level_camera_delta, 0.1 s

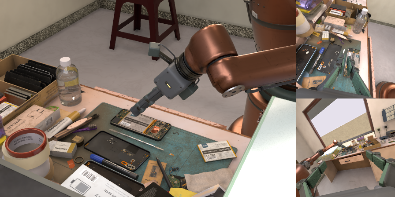R 76 347 1583, -18 7 -98, -97 15 19, 138. L -23 556 768, -57 77 29, 50 4 87, 11. Camera 1419, 0 57 82, 100 1 0

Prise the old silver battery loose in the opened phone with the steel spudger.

R500500500500500500500 L480532496500502492500
